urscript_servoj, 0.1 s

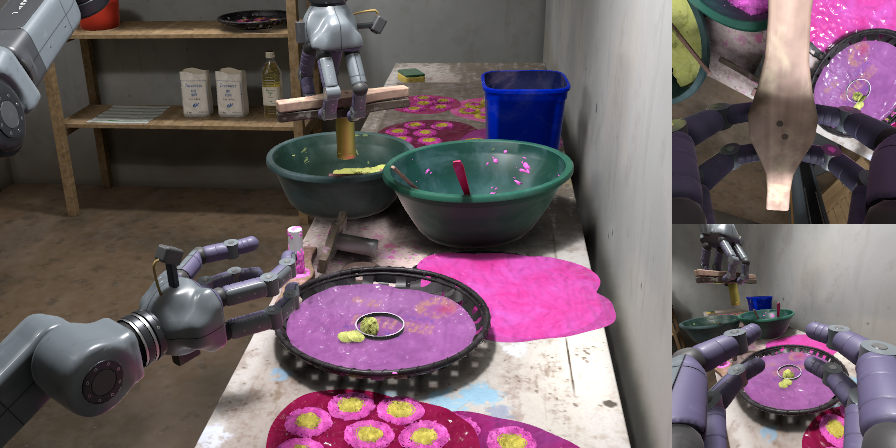R joints -4 24 -49 137 14 -23 90, 481 166 928, 53 85 6, 85 -53 0, 48, tips 22 -34 176, 22 34 175, -22 34 176, -22 -33 176. L joints 11 115 -8 90 -65 94 -65, 499 539 1016, 1 -1 -100, 48 -88 2, 49, tips 22 34 161, 22 -35 162, -22 -28 155, -22 23 155. Torso joints 482. Camera 749 -736 1380, -18 90 -39, 98 18 -4
servoj([-0.0747, 0.4108, -0.8524, 2.3954, 0.2394, -0.3942, 1.5678]) # right
rq_move(173) # right
set_thumb([0.022, -0.034, 0.176]) # right
set_index([0.022, 0.034, 0.175]) # right
set_middle([-0.022, 0.034, 0.176]) # right
set_ring([-0.022, -0.033, 0.176]) # right
servoj([0.1885, 1.9990, -0.1331, 1.5658, -1.1354, 1.6344, -1.1288]) # left
rq_move(172) # left
set_thumb([0.022, 0.034, 0.161]) # left
set_index([0.022, -0.035, 0.162]) # left
set_middle([-0.022, -0.028, 0.155]) # left
set_ring([-0.022, 0.023, 0.155]) # left
set_torso([0.482])

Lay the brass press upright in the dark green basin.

servoj([-0.0815, 0.4206, -0.8499, 2.4021, 0.2401, -0.3868, 1.5678]) # right
rq_move(174) # right
set_index([0.022, 0.033, 0.175]) # right
set_ring([-0.022, -0.033, 0.175]) # right
servoj([0.2736, 2.0017, -0.2452, 1.5013, -1.1595, 1.6530, -1.0783]) # left
rq_move(197) # left
set_thumb([0.022, 0.016, 0.154]) # left
set_index([0.022, -0.003, 0.148]) # left
set_middle([-0.022, 0.000, 0.138]) # left
set_ring([-0.022, -0.004, 0.137]) # left
